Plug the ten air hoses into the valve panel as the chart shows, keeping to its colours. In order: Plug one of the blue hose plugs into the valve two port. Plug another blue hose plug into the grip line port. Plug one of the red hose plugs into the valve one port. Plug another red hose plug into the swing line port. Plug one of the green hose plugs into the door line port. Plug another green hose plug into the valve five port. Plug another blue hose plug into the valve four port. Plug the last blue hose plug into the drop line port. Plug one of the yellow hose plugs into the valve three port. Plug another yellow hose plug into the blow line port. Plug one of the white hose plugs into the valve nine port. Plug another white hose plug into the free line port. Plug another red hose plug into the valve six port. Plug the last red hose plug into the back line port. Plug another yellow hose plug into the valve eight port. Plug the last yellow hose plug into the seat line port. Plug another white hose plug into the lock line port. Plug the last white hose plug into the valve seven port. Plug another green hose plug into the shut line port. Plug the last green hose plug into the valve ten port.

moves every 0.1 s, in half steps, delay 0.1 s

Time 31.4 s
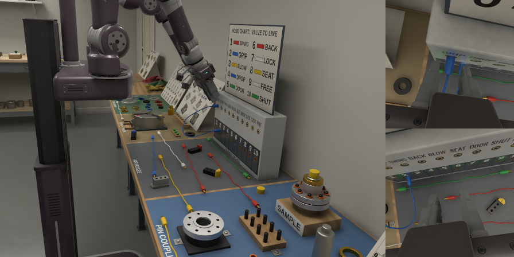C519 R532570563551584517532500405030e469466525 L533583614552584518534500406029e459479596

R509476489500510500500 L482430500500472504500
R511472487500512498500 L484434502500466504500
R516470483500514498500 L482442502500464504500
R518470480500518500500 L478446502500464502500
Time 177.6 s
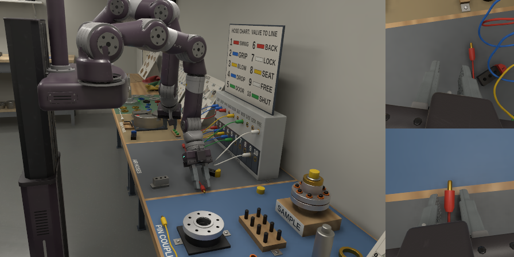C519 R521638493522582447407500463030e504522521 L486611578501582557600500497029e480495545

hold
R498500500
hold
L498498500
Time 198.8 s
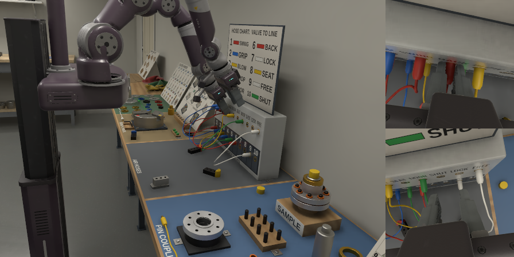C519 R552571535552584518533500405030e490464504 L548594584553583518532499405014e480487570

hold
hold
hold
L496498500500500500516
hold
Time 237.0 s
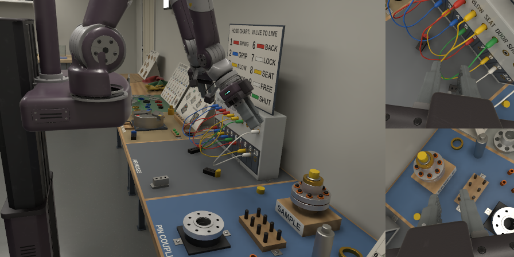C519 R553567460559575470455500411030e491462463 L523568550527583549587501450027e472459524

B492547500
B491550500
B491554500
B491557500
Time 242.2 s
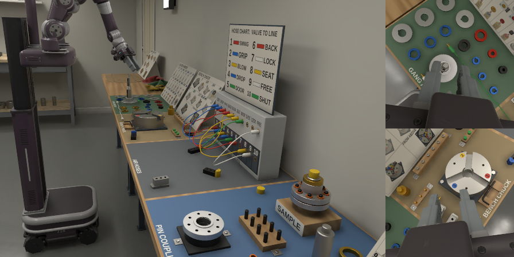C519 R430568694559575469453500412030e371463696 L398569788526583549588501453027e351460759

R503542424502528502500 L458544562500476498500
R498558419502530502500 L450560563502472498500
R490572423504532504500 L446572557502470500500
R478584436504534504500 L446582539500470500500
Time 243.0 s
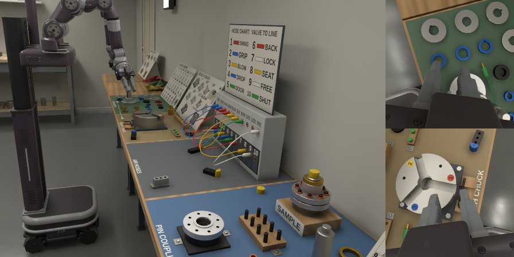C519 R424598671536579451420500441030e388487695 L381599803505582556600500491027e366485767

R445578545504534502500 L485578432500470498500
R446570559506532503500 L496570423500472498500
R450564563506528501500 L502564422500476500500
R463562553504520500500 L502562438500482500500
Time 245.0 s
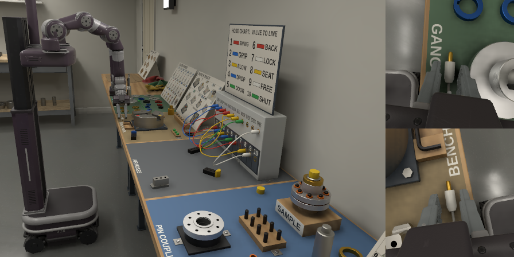C519 R409638689517582445405500470030e388523713 L380639784488582556598501520027e375523752

R498500500
hold
hold
R498498500500502502471 L498500500500500500473
hold
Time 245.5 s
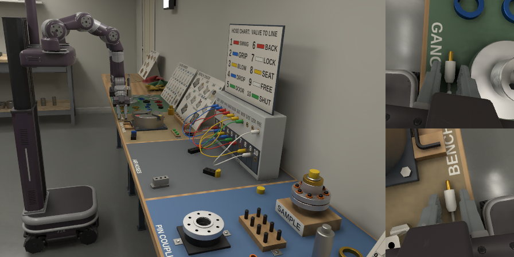C519 R410638689517582445405500470030e388523713 L380639784488582556598501520026e375523752

R498500500500500500500
hold
hold
L498500500
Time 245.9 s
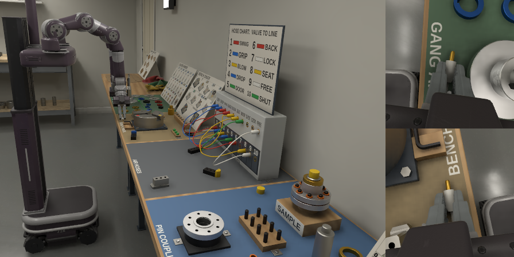C519 R410638689517582445404500470014e388523713 L380639784488582556598500520014e375523752

hold
hold
R498486500 L490488497
R498470500 L482472494498502498500
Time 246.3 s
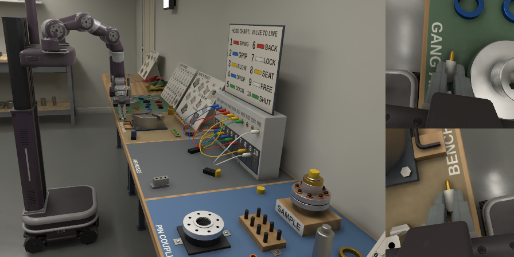C519 R410638689517582445404500470014e388522713 L379639784488582556598501520014e375522752

R498448500500496498500 L477448490500504498500
R498432500500490498500 L475430487500508500500
R502418500500482496500 L481416488500514502500
R504410500503476494500 L491408489502522502500
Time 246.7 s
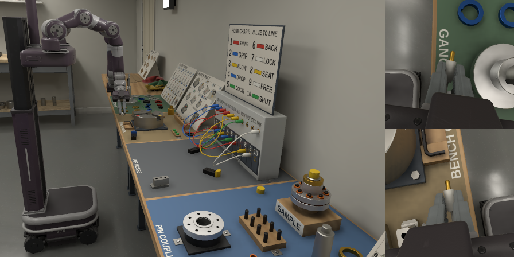C519 R410627689521582447406501465014e387509713 L376627782492583556599499515014e373508749

R506408501503472492500 L503406488502526502500
R506408503503468492500 L512406483502528500500
R508408503503466492500 L516408477502530500500
R508408503503466492500 L521408472502532500500
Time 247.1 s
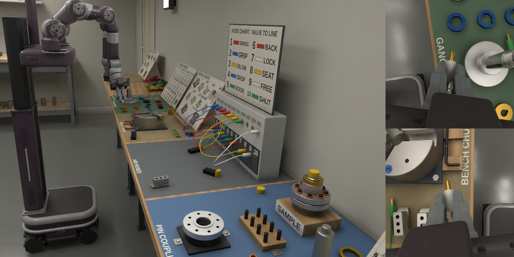C519 R411608690536582456416507446014e380489709 L377608779503582557600499496014e366489746

R508408501505466492500 L523408472502532500500
R508408503507466493500 L523408472502530500500
R508408505507466493500 L520408476502530500500
R506410505507466493500 L518408478502530500500
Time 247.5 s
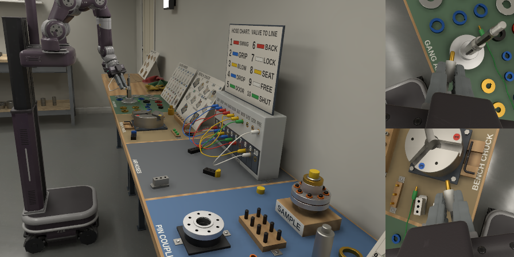C519 R413588691550581470433515427014e371471699 L382589772516582555596499473014e356471744

R506414505505468492500 L516412479502528500500
R504422504505472494500 L514422481502526502500
R504440504504478496500 L511440487500520502500
R504460504504484498500 L507460493500512500500
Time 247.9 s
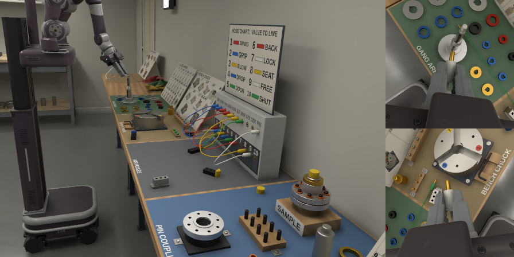C519 R414571691559580486452521415014e360458688 L385571768527582551589500454014e345458745

R502480502 L504480496
L502492498
hold
L498498500500502500500
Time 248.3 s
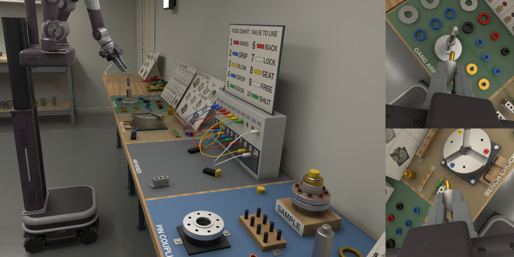C519 R415568692559580490456522413014e358457686 L386568767528582550587500451014e344456745

hold
hold
hold
hold
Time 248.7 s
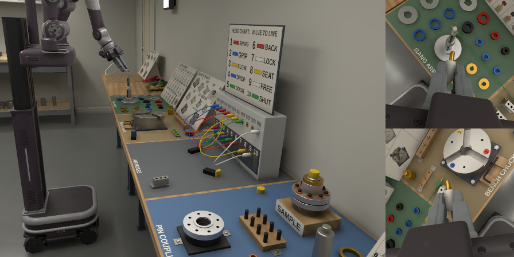C519 R415568692559580490456522413014e358457686 L386568767529582550587500451014e343456745

B500499500
B502495500
B504490500
B506485500
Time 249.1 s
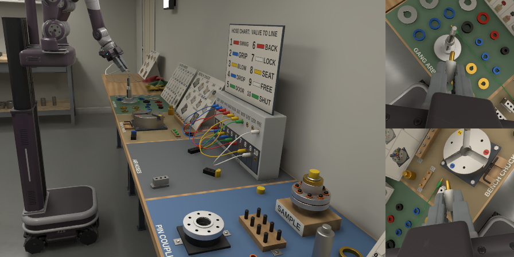C519 R415567691560580490456522413014e360457685 L387567766529582550587499451014e345456744

L502500496 B508480500
B510474500
B512469500
B514464500
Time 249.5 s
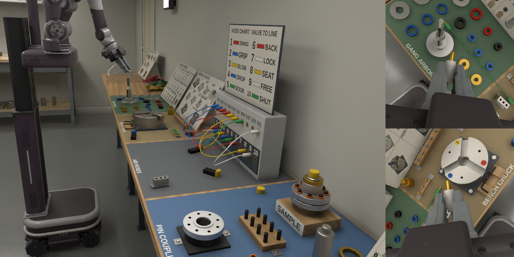C519 R423568682559580490456522413014e367457676 L395568758529582550587500451014e352456735

B516460500
B518456500
R500498498 B519452500
B520447500
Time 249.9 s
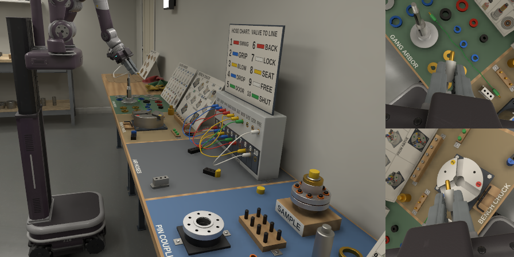C519 R436567667560580490456522413014e380457661 L407568742529582550587500451014e365456720

B522444500
B523441500
B524438500
B525435500
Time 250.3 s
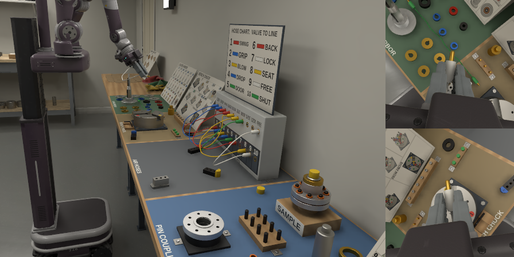C519 R453567646559580490456522413014e396457640 L424568722529582550587500451014e382456700

L498498498 B526434500
B527432500
B528430499
B528429499
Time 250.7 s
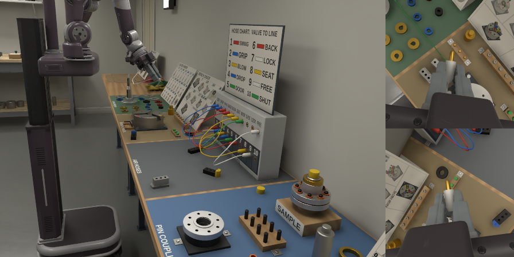C519 R472567622559580490456522413014e416457617 L444568698529582550587500451014e402456676

B528429500
B528429500
B528429500
B527430500
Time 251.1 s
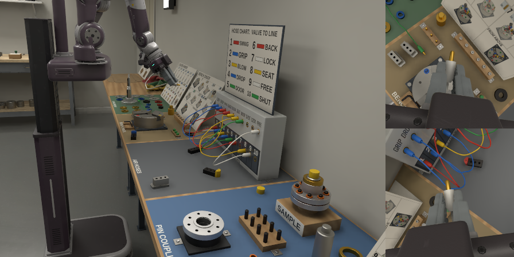C519 R493568597559580490456522413014e437457592 L465568673529582550587500450014e422456651

B527431500
B526433500
B526434500
B525436500
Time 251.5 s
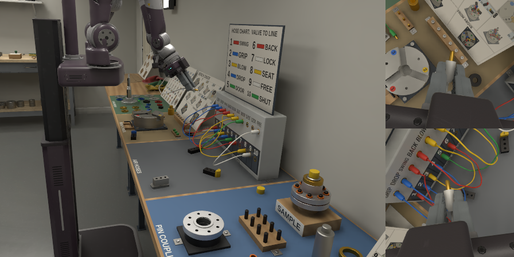C519 R513568573559580490456522413014e456457568 L485568649529582550587500450014e442456627

B524439500
B523443500
B521446500
B520449500
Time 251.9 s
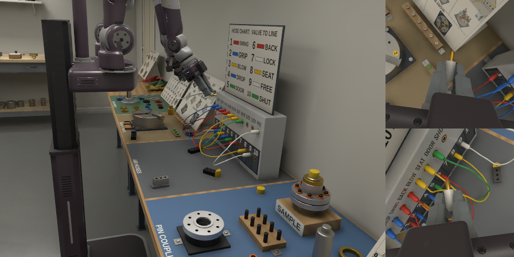C519 R530568553559580490456522413014e473457548 L502568628529582550587500450014e459456607

B518453500
B517457500
B515462500
B513466500
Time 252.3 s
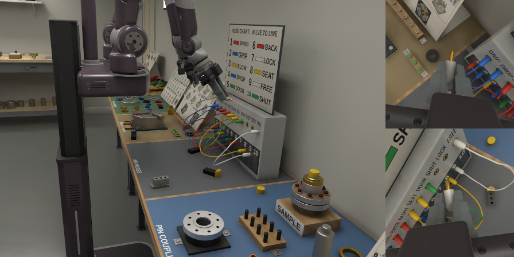C519 R543568537559580490456522413014e486457532 L514568613529582550587500450014e471456591

B511472500
B509477500
B507482500
B505486500
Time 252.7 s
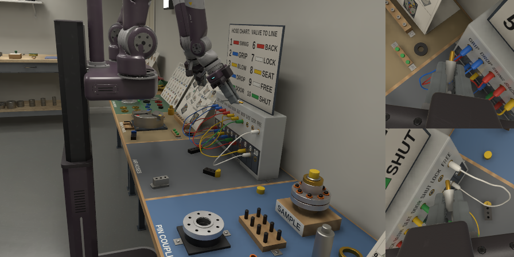C519 R550568529559580490456522413014e493457524 L521568604529582550587500450014e478456583

B503492500
hold
hold
hold
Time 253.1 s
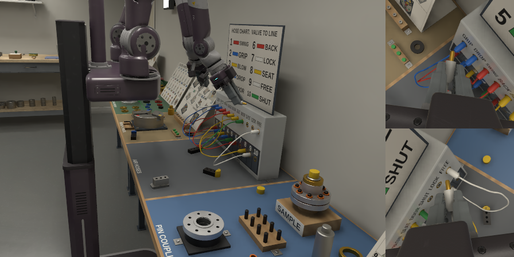C519 R551568527559580490456522413014e494457522 L523568603529582550587500450014e480456581

hold
hold
hold
hold
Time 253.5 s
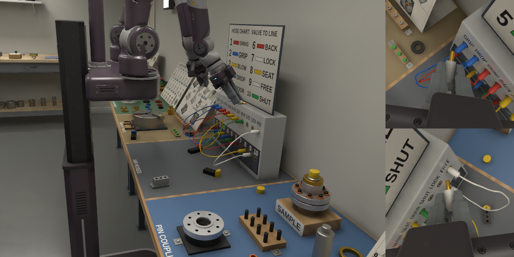C519 R551568527559580490456522413014e495457522 L523568603529582550587500450014e480456581

hold
hold
R486498499500496498500 L486498497500504500500
R475500494502488498500 L475500490500510500500
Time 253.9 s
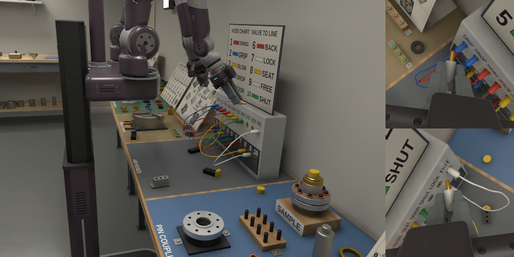C519 R550568527560580490457522413014e494457522 L522568603529582550586500450014e479456581

R455504488506480499500e476496474 L460500478500518500500
R439506484508474497500e477498472 L447502469500524500500e480498494
R433512483508468497500e489502471 L443504464500528500500e470492479
R437520488508464499500e515510473 L450506459500530500500e470498477
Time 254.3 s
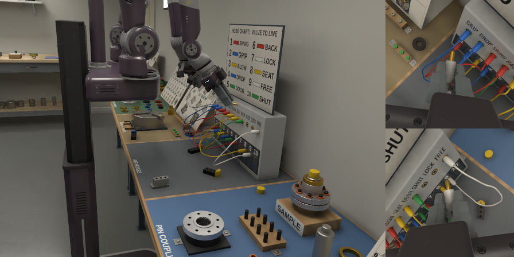C519 R539569524562578505474527407014e489456516 L512568597537581545577500436014e474454578

R452536495510464499500 L475512451500532500500
R471546505510464499500e577548469 L505516448500532502500
R501548514512464499500 L537516453500532502500
R526544523512464499500 L560516466498534500500
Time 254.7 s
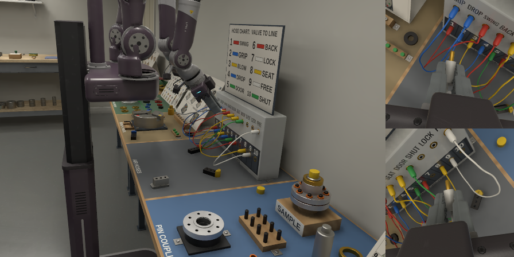C519 R533578525559577527499534406014e502465510 L512571587546581536560501420014e473456573

R550532527510462501500 L574510485498534500500
R559518530510464501500 L576504501498532500500
R559518532508468501500 L569504509500528498500
R551528535506474499500 L559506510500524498500
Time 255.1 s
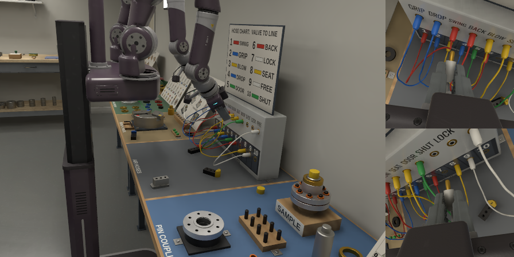C519 R544584531548575546521541411014e513472504 L527573585553581524540500409014e479459578

R535544538504482498500 L541512508500516498500
R520560538502490498500 L524516506500508498500
R510570539 L510520505
R504574539 L504520502
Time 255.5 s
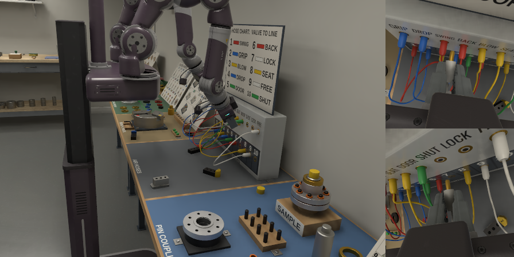C519 R550596539544573552529543415014e522485508 L534577586555581520533500406014e483463580

R502578540 L504520502
R502578540 L502522504
R502574538 L504520504
R501566534498500500500 L502518502
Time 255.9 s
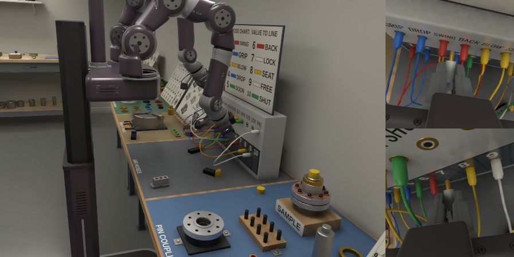C519 R551613547544573552529543415014e527501517 L535582587555581520533500406014e487467579

R501550526 L500514502
R500532518 L498508500
R499516510 L498502500
hold
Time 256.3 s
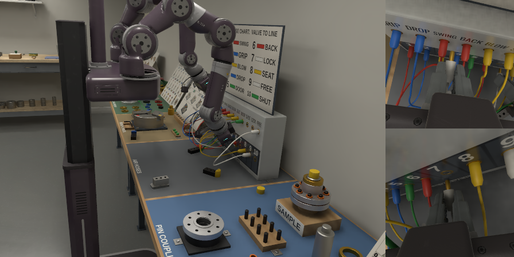C519 R551621551544573552529543414014e527509522 L535584587555581520533500406014e488469579

hold
Le493502507
hold
hold
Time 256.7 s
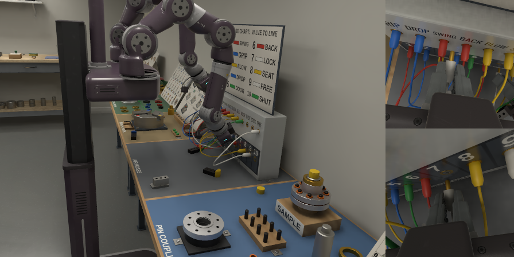C519 R551621551544573552529542414014e527509522 L535584587555581520533500406014e488470579

hold
hold
L498498502
hold
L496500502
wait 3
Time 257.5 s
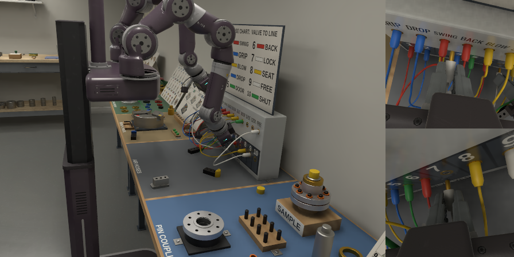C519 R551621551544573551529542414014e527509522 L535584587555581520533500406014e488470579

R500498500
R504500500500500498500
R508500503
R508500503
R508498505
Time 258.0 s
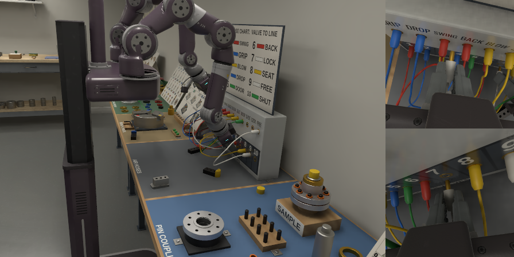C519 R553621551545573552530542414014e528510522 L535584587555581520533500406014e488470579

R510498505
R510496505
R510496503
R510496503
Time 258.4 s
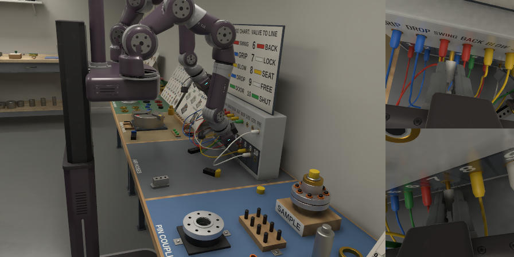C519 R555621552545573552530542414014e528510522 L535584587555581520533500406014e488470579

R512496503
R516496506
R518496506500502498500
R518496506
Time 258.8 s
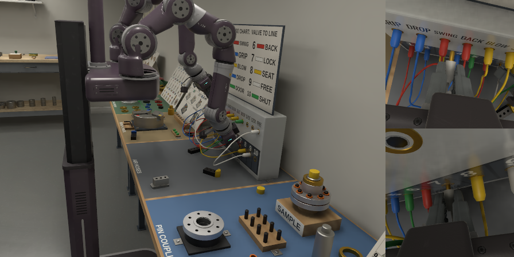C519 R556621553544573552530542414014e528510522 L535584587555581520533500406014e488470579

R518496506
R518496506
R520494506
R524494506
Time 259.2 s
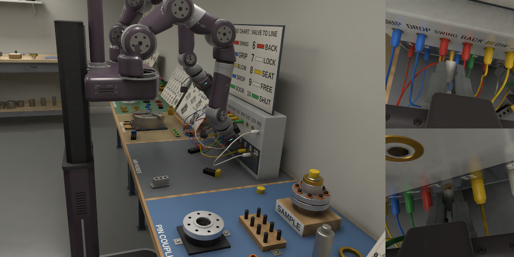C519 R556621553543574551530542414014e529509522 L535584587556581520533500406014e488470579

R525494508
R527494509
R529494509
R533494509 L504500502
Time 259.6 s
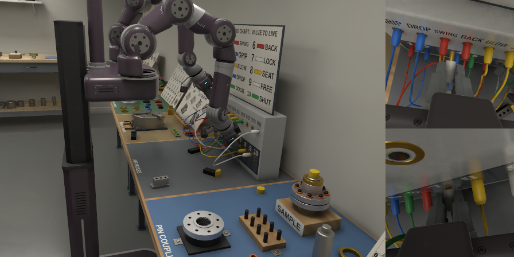C519 R556621553543575551529542414014e529509522 L534584587556581520533500406014e488470579

R535494511
R537492512
R535492511
R531492509
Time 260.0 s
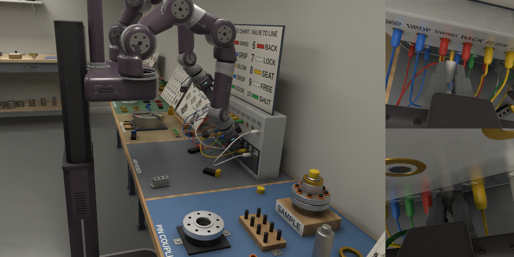C519 R558621553543575551529542414014e529509522 L535584587556581520533500406014e488470580

R535492509
R537492512
R541492512
R543490512
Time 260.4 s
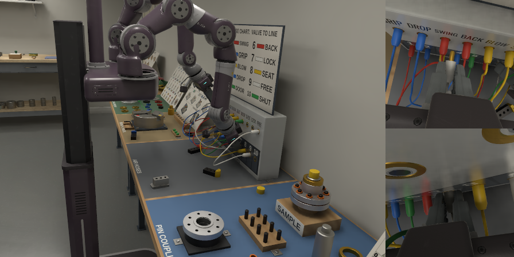C519 R558621553542575551530542414014e529509522 L534584587556581520533500406014e488470579

R504502502500500500500
hold
hold
hold
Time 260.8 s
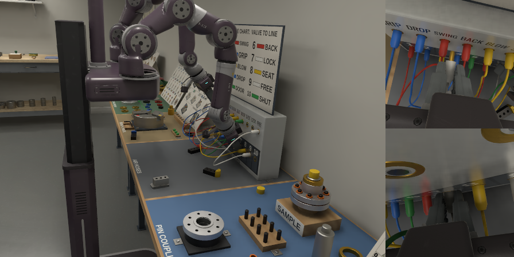C519 R558621553542575552530542414014e529509522 L536584587555581520533500406014e488470580

hold
hold
R502500500
R500500500
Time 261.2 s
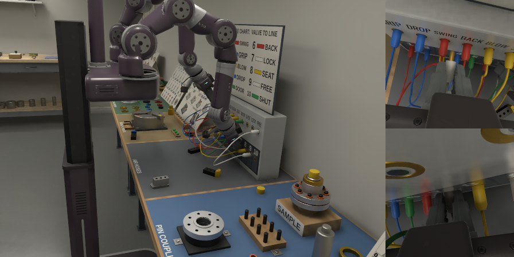C519 R558621553542574552530542414014e529509522 L535584587555581520533500406014e488470580

R498500500
hold
hold
R498500500500500502516
hold
